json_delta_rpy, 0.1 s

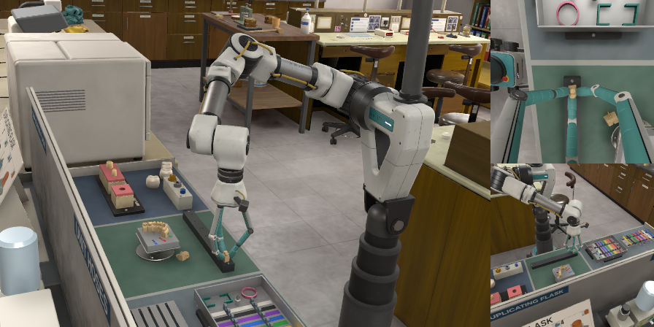R 525 96 38, 0 1 -100, 92 -40 -1, 7, tips 0 -12 199, 10 7 199, -5 3 199. Base. Camera 925 1221 784, -33 -86 -39, -94 33 8

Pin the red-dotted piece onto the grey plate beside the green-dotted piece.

{"arm": {"position": {"x": 0.2, "y": -0.1, "z": 7.1}, "rotation": {"roll": 0.0, "pitch": 0.0, "yaw": -0.2}, "grip": 0.00}}
